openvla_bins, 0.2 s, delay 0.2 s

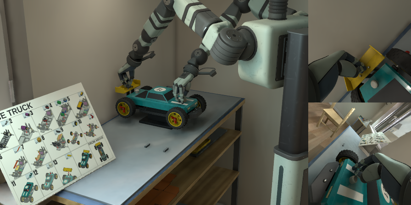R 110 -8 1874, -11 97 23, -70 9 -71, 0, tips 12 38 100, 23 42 105, 3 39 105, -8 35 50. L -111 -73 2021, 11 95 29, 85 6 -52, 0, tips 12 -40 102, 18 -36 103, 5 -38 103, -9 -36 47. Base. Camera 772, -1 -94 -35

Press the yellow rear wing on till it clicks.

130 121 122 130 130 127 0 128 128 128 128 128 128 128 128 128 128 128 129 131 121 122 127 127 125 0 128 128 128 128 128 128 128 128 128 128 128 128 128 128 128
